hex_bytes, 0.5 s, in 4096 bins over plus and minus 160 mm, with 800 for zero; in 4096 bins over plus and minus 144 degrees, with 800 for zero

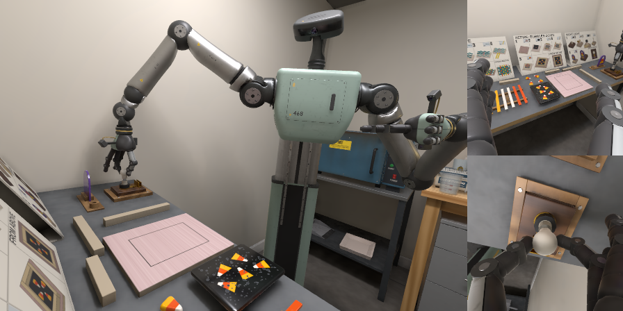R -419 239 840, 0 100 0, -91 1 41, 25, tips 0 -23 144, 23 79 145, 0 20 146, -23 84 143. L 388 -7 520, -94 7 -32, -32 5 95, 126, tips 0 76 145, 23 -74 147, 0 -74 147, -23 -74 147. Base. Camera 338, 1 17 99, 100 -8 0

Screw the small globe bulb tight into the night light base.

80D80A809803805B11EA08008008008008008008008008008008008007FF7FE7FC800800800000800800800800800800800800800800800800800800800
